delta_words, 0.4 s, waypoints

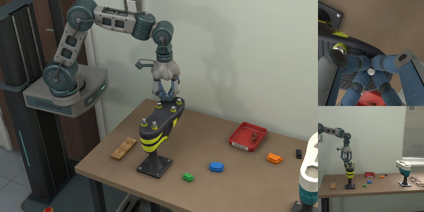R -21 938 1465, 0 100 0, 75 0 66, 10, tips 0 -14 156, 15 0 157, 0 15 156, -14 0 157. Base. Camera 1157, -3 56 83, 100 5 0

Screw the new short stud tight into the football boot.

R right 0 cw 56 close 10t500523484i463500472m500465473r538500471 B500500500
